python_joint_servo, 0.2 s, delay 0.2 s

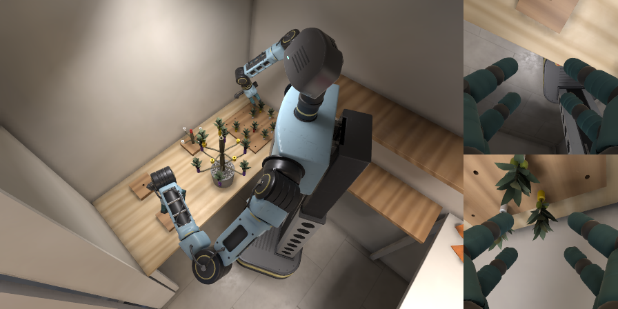R joints 80 77 -123 89 75 -70 69, 307 -532 146, -32 -28 -91, 66 -75 0, 46, tips 19 -31 131, 19 31 131, -19 31 131, -19 -31 131. L joints 31 49 -41 110 57 -100 132, 430 244 244, 0 0 -100, 0 -100 0, 39, tips 19 28 131, 19 -28 131, -19 -28 131, -19 28 131. Torso joints 816. Base. Camera 101 551 1201, 17 -53 -83, -95 -31 1
right.servo_j([1.391, 1.338, -2.140, 1.559, 1.316, -1.228, 1.207])
right.gripper.move(0.046)
right.move_thumb(0.019, -0.031, 0.131)
right.move_index(0.019, 0.031, 0.131)
right.move_middle(-0.019, 0.031, 0.131)
right.move_ring(-0.019, -0.031, 0.131)
left.servo_j([0.543, 0.852, -0.709, 1.925, 0.993, -1.741, 2.309])
left.gripper.move(0.039)
left.move_thumb(0.019, 0.028, 0.131)
left.move_index(0.019, -0.028, 0.131)
left.move_middle(-0.019, -0.028, 0.131)
left.move_ring(-0.019, 0.028, 0.131)
torso.move(0.816)
base.move(0.000, 0.000, 0.000)

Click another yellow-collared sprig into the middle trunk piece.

right.servo_j([1.324, 1.352, -2.164, 1.509, 1.312, -1.128, 1.175])
right.move_index(0.019, 0.031, 0.130)
left.move_index(0.019, -0.028, 0.132)
left.move_middle(-0.019, -0.028, 0.132)
